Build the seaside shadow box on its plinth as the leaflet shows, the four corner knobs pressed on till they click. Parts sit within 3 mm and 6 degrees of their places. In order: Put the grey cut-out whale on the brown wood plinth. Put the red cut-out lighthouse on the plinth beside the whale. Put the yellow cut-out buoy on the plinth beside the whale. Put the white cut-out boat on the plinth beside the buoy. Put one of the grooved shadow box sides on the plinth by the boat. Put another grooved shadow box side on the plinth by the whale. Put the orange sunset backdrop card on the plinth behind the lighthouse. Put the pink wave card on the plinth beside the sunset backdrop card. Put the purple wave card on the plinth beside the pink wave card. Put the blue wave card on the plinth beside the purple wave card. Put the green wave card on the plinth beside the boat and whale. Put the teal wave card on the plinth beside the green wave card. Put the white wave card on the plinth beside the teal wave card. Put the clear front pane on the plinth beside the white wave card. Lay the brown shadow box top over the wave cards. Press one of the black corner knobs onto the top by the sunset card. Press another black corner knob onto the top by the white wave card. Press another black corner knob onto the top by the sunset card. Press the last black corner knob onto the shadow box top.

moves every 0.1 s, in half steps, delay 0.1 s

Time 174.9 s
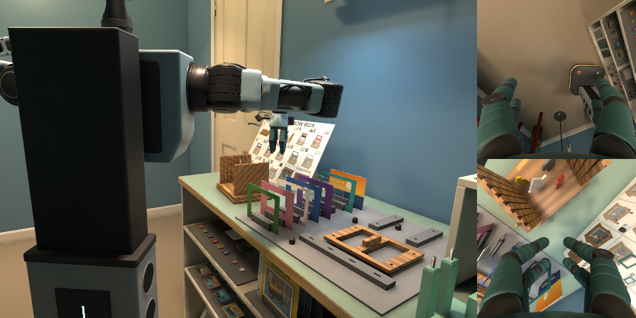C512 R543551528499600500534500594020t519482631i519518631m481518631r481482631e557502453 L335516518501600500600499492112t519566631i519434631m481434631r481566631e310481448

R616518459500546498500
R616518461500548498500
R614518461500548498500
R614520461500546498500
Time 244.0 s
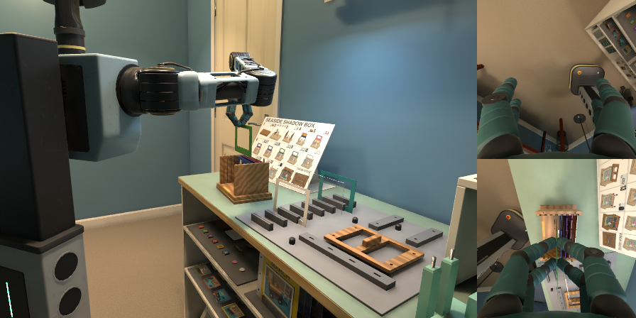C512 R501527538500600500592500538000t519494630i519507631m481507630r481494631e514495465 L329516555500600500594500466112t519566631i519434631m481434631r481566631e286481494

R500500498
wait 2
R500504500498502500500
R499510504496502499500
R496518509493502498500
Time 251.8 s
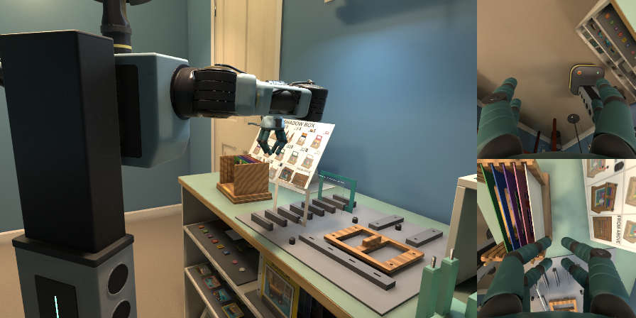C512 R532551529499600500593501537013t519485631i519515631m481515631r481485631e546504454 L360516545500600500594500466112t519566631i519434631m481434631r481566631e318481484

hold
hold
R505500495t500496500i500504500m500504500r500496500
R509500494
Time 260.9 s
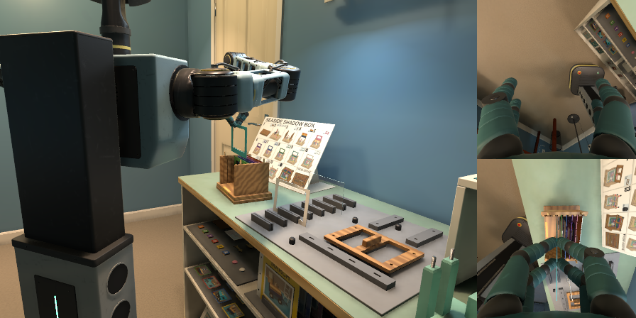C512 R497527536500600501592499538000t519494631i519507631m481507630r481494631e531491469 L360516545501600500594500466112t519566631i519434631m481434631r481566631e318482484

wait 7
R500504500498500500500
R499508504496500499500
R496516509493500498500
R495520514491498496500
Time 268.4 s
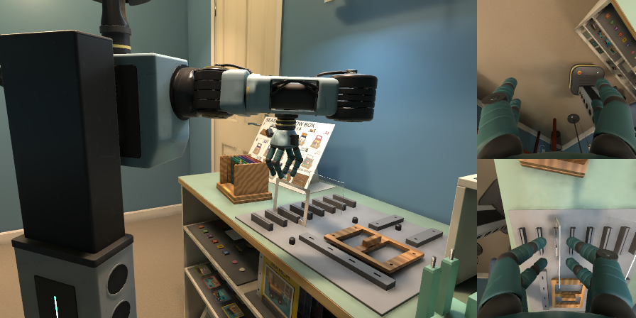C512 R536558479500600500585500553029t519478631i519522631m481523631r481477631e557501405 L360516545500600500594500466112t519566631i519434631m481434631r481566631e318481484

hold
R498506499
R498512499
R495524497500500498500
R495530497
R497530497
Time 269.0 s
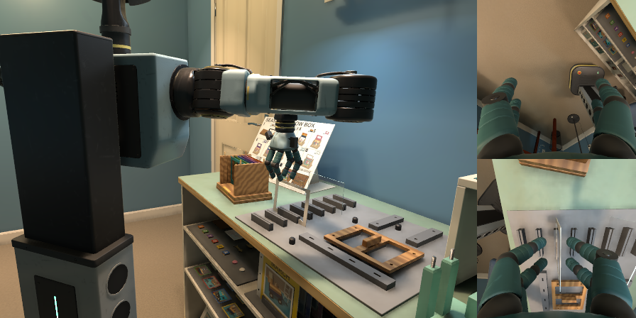C512 R536562479500600499585500553029t519478631i519522631m481523631r481477631e557501406 L360516545500600500594500466112t519566631i519434631m481434631r481566631e318481484

R498522499
hold
R500504498
hold
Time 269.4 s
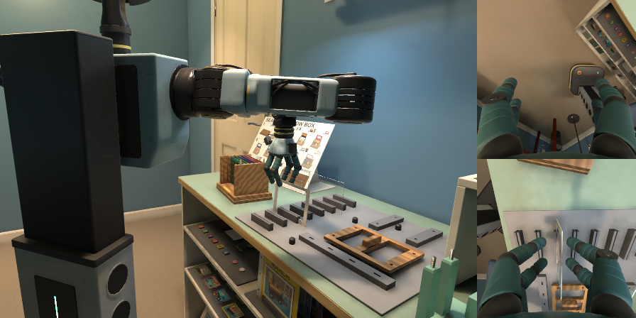C512 R536565479500600499585500553029t519478631i519522631m481523631r481477631e557502406 L360516545500600500594500466112t519566631i519434631m481434631r481566631e318481484

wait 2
Rt500505500i500495500m500495500r500505500
hold
Rt500505500i500495500r500505500
Rt500505500i500495500m500495500r500505500
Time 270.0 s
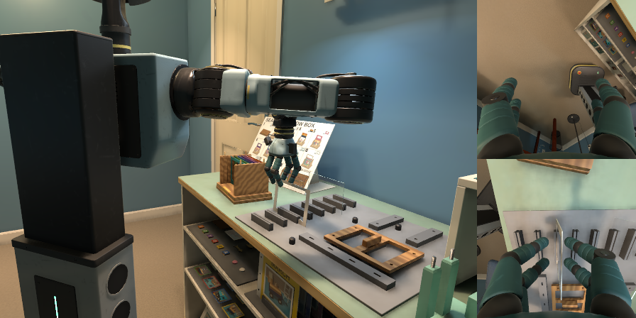C512 R536565479500600500585500553020t519482631i519518631m481518631r481482631e557502406 L360516545500600500594500466112t519566631i519434631m481434631r481566631e318481484

Rt500505500i500495500m500495500r500505500
Rt500505500i500495500r500505500
Rt500505500i500495500m500495500r500505500
Rt500505500i500495500m500495500r500505500
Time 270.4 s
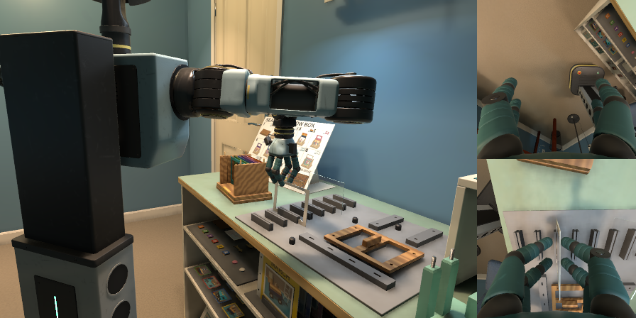C512 R536565479500600500585500553008t519488631i519513631m481513631r481487631e557502406 L360516545500600500594500466112t519566631i519434631m481434631r481566631e318481484

Rt500505500i500495500r500505500
Rt500505500i500495500m500495500r500505500
Rt500505500i500495500m500495500r500505500
Rt500501500i500499500r500505500
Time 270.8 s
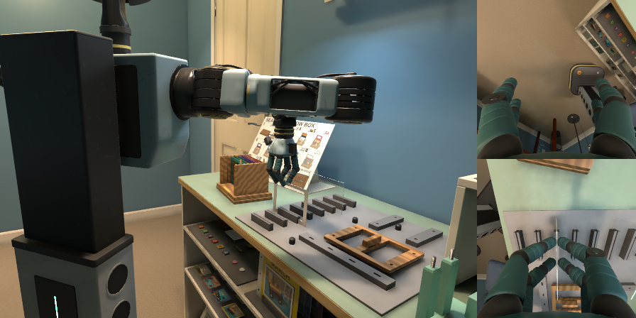C512 R536565479500600500585500553000t519493632i519508631m481509631r481492631e557502406 L360516545500600500594500466112t519566631i519434631m481434631r481566631e318481484

Rt500502499i500497499m500498499r500502499
Rt500505497i500492496m500493496r500506496
Rt500509496i500487494m500488494r500511494
Rt500509496i500486493m500488494r500512494
hold
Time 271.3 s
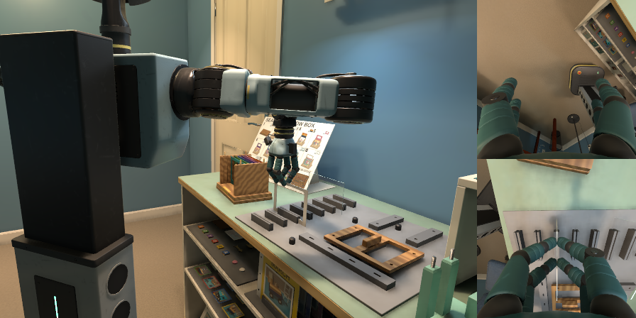C512 R536565479500600500585500553000t519495631i519507631m481507630r481494630e557502406 L360516545500600500594500466112t519566631i519434631m481434631r481566631e318481484

hold
R500496498
R500488498r500511495
R498472500
R497452505
R493428514
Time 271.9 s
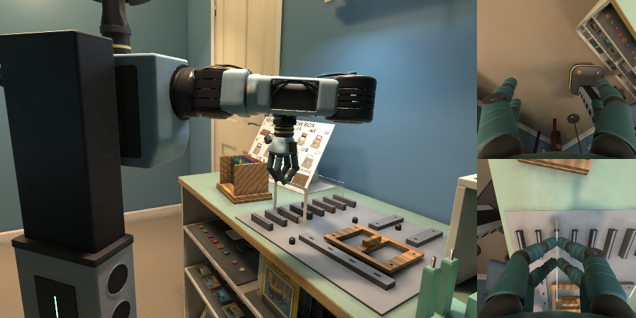C512 R535562479500600500585500553000t519494631i519507631m481507630r481494630e557501406 L360516545500600500594500466112t519566631i519434631m481434631r481566631e318481484

R488408528500502500500
R481398546500504500500
R472398563500506500500
R462404579500506500500e495480606
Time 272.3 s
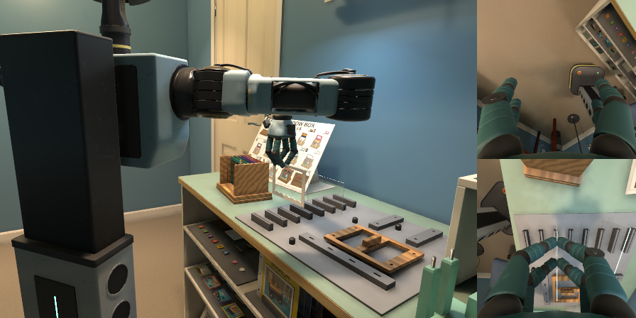C512 R533547484500600500586500552000t519495631i519507631m481507630r481494630e557500415 L360516545500600500594500466112t519566631i519434631m481434631r481566631e318481484

R452410590500506500500e487474623
R444420598500506500500e478472627
R436432600502508500500e466470628
R430448602502508500500
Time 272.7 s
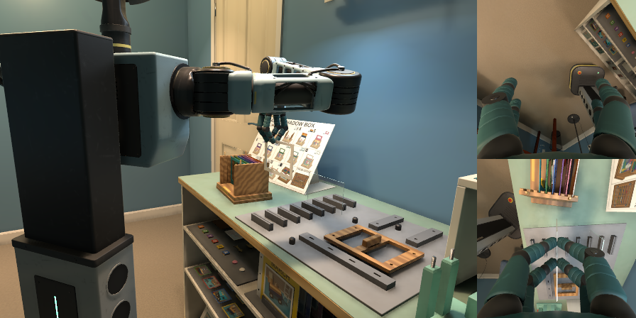C512 R525532500500600499587500549000t519495631i519507631m481507630r481494630e554495435 L360516545500600500594500466112t519566631i519434631m481434631r481566631e318481484

R423464604502510500500
R414480604502510500500
R408490601504510499500
R406498593504508499500
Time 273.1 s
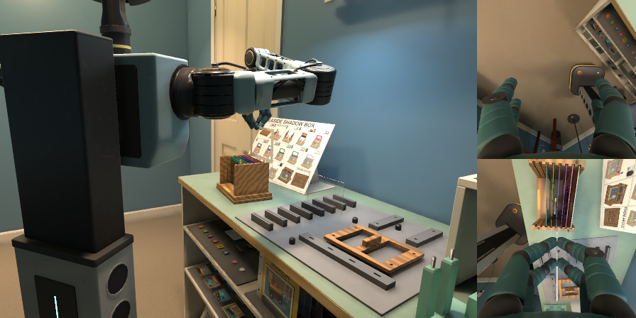C512 R514526516500600499590501544000t519495631i519507631m481507630r481494630e547492451 L360516545500600500594500466112t519566631i519434631m481434631r481566631e318481484

R411502582504508499500
R427506563
R445508545504504499500
R466508527
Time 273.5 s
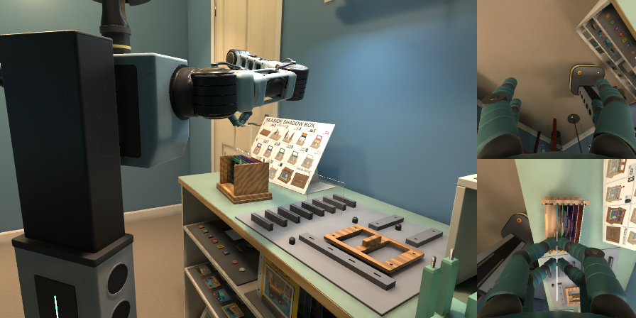C512 R499526531501600499592500540000t519495631i519507631m481507630r481494630e534491467 L360516545500600500594500466112t519566631i519434631m481434631r481566631e318481484

R483506513502502501500
R495502503502502501500
hold
hold
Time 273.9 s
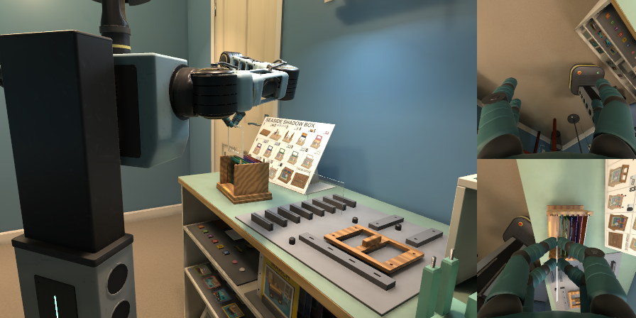C512 R494527535500600500592500539000t519495631i519507631m481507630r481494630e530491470 L360516545500600500594500466112t519566631i519434631m481434631r481566631e318481484

R501500498
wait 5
R503498495
hold
hold
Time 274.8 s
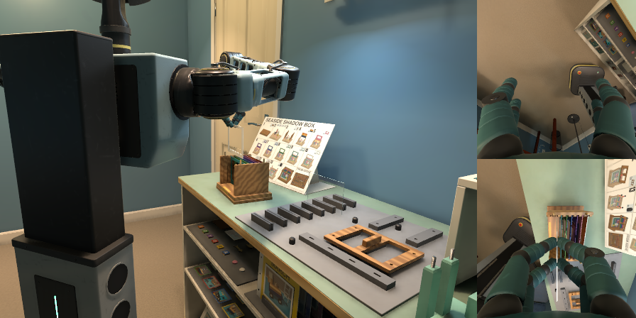C512 R494527535500600500592500539000t519495631i519507631m481507630r481494630e530491470 L360516545501600500594500466112t519566631i519434631m481434631r481566631e318481484

hold
R500504500498500499500
R499510502
R496518507493500498500
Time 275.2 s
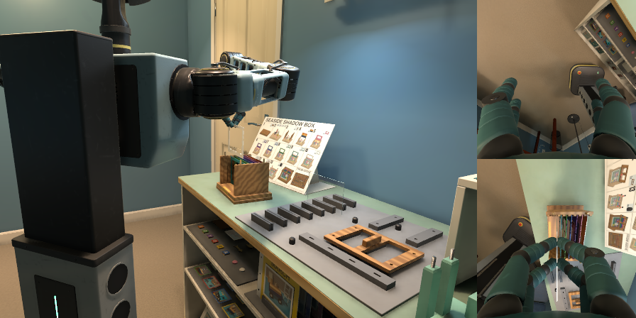C512 R494528535501600499592499539000t519495631i519507631m481507630r481494630e530491470 L360516545500600500594500466112t519566631i519434631m481434631r481566631e318481484

R495522512491500496500
R497522511
R496520509495500497500
R497516505
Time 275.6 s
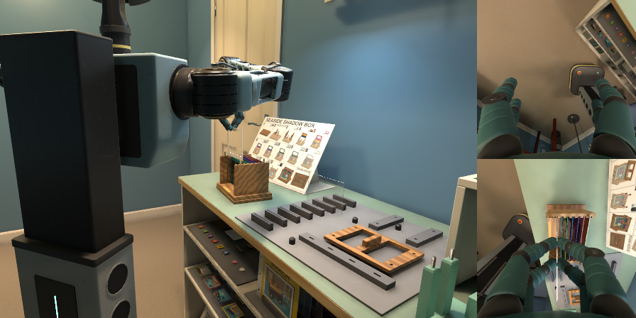C512 R493531537502600495592500539000t519495631i519507631m481507630r481494630e526492473 L360516545500600500594500466112t519566631i519434631m481434631r481566631e318481484

R499514504e489496507
R500514500e498502500
R501514498504500501500e504502499
R502514491505500503500
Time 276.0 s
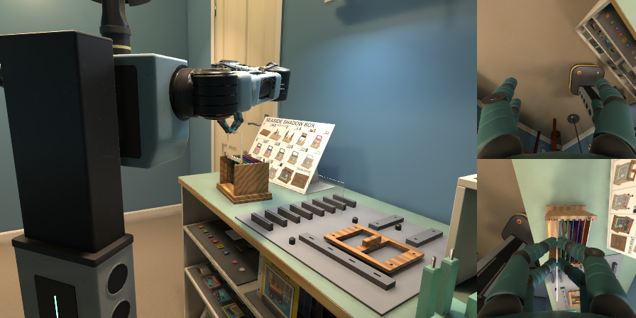C512 R493534538503600495592499539000t519495631i519507631m481507630r481494630e525493474 L360516545501600500594500466112t519566631i519434631m481434631r481566631e318481484

R505512488507500502500
R505508488507500502500
R504504491505500503500
hold
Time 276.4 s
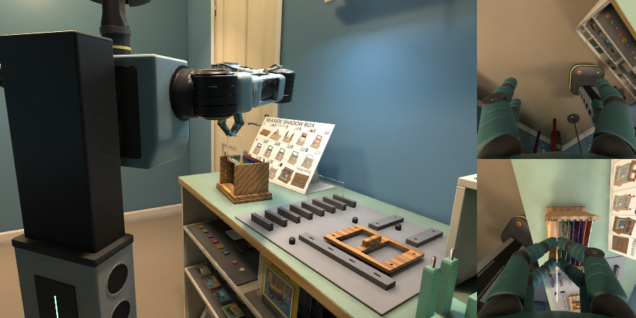C512 R493536537502600499592499539000t519495631i519507631m481507630r481494630e529494471 L360516545501600500594500466112t519566631i519434631m481434631r481566631e318482484

hold
hold
R503506495
R503514495
R502532493502500501500
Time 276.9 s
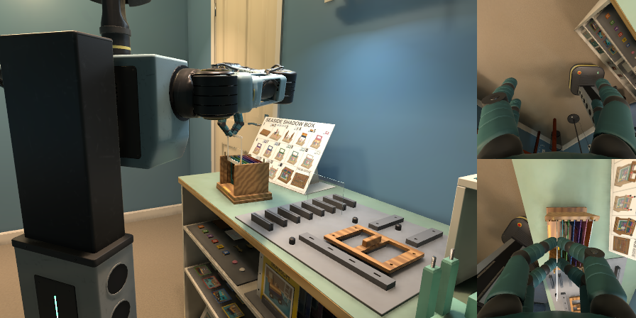C512 R493537537501600499592500539000t519495631i519507631m481507630r481494630e529494471 L360516545501600500594499466112t519566631i519434631m481434631r481566631e318482484

R502548493
R502568493
R503576495
R501574498
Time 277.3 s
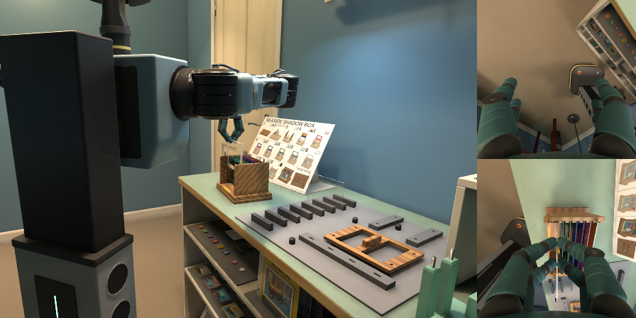C512 R493544536500600500592500539000t519495631i519507631m481507630r481494630e531498470 L360516545501600500594500466112t519566631i519434631m481434631r481566631e318482484

R501562498
R501544496
R501528496
hold
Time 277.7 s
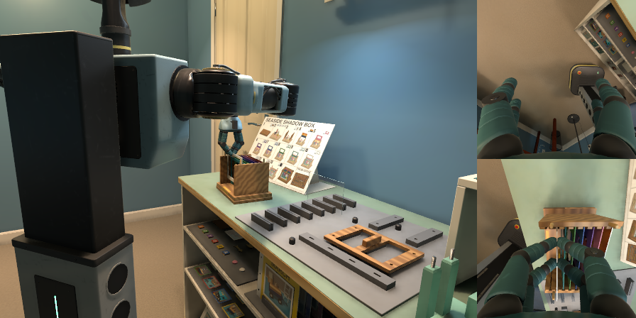C512 R493556536500600500592500539000t519495631i519507631m481507630r481494630e531504470 L360516545501600500594500466112t519566631i519434631m481434631r481566631e318482484

hold
R501500498
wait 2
Rt500504498i500493497m500495498r500505498
Rt500501500i500499500m500501500r500499500
Rt500498500i500502500m500502500r500498500
Rt500496500i500504500m500504500r500496500
